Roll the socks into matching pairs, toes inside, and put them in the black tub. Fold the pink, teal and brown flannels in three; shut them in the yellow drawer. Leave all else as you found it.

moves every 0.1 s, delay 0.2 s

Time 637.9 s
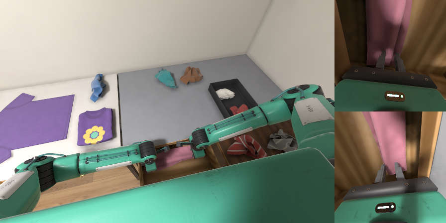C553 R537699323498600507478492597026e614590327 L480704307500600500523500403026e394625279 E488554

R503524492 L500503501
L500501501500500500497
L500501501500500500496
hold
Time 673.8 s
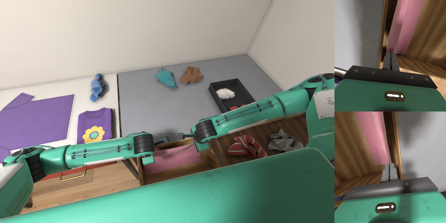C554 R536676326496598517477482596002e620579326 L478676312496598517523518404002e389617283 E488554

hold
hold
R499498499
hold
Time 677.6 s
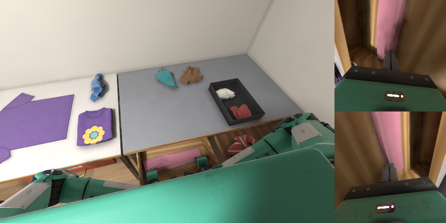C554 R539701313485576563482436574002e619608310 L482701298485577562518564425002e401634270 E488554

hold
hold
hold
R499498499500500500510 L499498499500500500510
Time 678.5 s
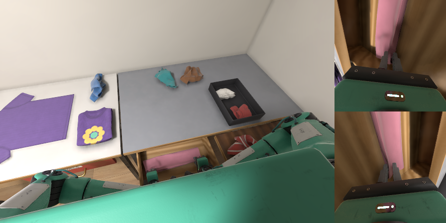C554 R540701312485576563482435574014e619608311 L482701297485577562518564425014e400634269 E488554

R502489488494500499500 L502489489494500498500
R502486490492500499500 L502486490492500498500
R502483491491500498500 L502483491491500498500
R501479491490499497505e506483508 L502480491490500498505e495493506
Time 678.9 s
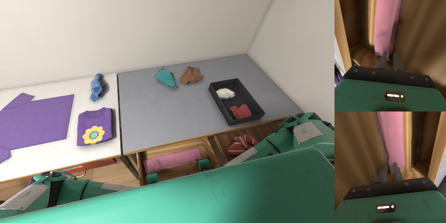C554 R540697308486580558481440578019e621606310 L483698293487580558519560422019e400634268 E488554

R501476490490500497500e506481508 L501476491490500498500e495492507
R501475491491500498500e506482506 L501475492491500498500e495494506
R500484494494500499500 L501484495495500498500
R500494498 L500494498498500499500
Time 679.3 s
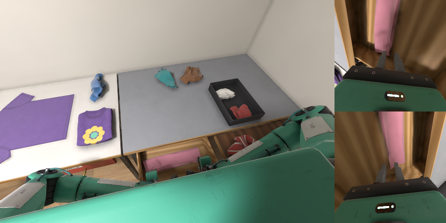C554 R541690305488587548479451585024e624600312 L484691290489587547520549415024e397632270 E488554

L499499499
hold
hold
hold
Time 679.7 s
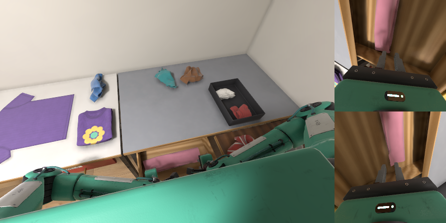C554 R542685303490590541479457588024e625597313 L484685288491591541521542412024e397631271 E488554

R499488501497500499500 L498489504497500499500
R499477504493500498500 L497478509493500499500
R499473508492500498500 L495474511492500498500
R498474510492500498500 L494476512492500498500
R498475513491500498500 L493476513491500498500
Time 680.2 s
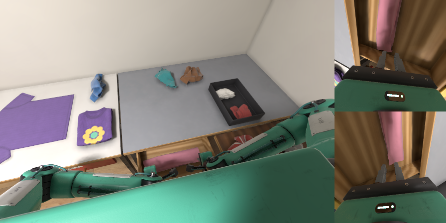C554 R541680304491592537478462590024e626593315 L483681290491593537522538410024e395630273 E488554

R498477516491500498500e501473511 L493476515491500498500
R497478518492500498500 L492477516492500498500
R497480519492500498500 L491479517493500497500
R497481523495500500500 L490479518495501495500
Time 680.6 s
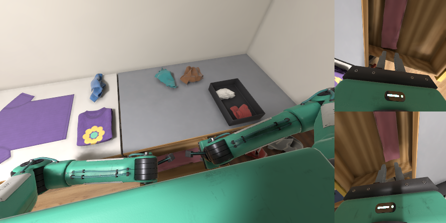C554 R541671309493596526478473594024e628582318 L481672295494596526522527406024e392624277 E488554

R497481527498500501500 L488479520497501492503
R497481533499499502500 L486480522498501491500e474480498
R497482538499499503500 L483480524498501490500
R496484543500500503500 L482481526498501490500
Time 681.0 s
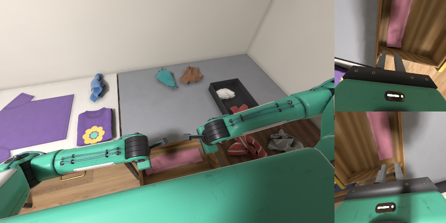C554 R540662320494598517477482596024e629574320 L477662304502599516523515404027e385618278 E488554

R495486545500500503500e497485506 L482482526498501491503
R495489544499499503500e494486508 L484484524499501491500
R494492543500499503500 L485486523499501490500
R493495542502499504500 L487488521500501490500
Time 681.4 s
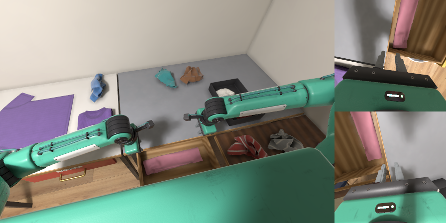C554 R539655339490598516477482596024e630566321 L470654316516598512524509403030e375610276 E488554

R492497541503498506500 L488488520501501489505
R493499540504498507500 L489489520502500488500
R493499539504498507500 L489489520502500488500
R492499539504498507500e492501507 L489490519502500489500
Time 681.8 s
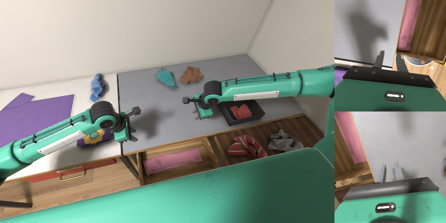C554 R536654355485597517476480595024e628564323 L465649324528595512523505403035e368605272 E488554

R492499540505498507500e489501509 L489489519503501489505
R492499541505499506500 L490490518503501488500
R492500540504499506500 L490490518502500488500
R491501540504498507500 L490491518502500488500
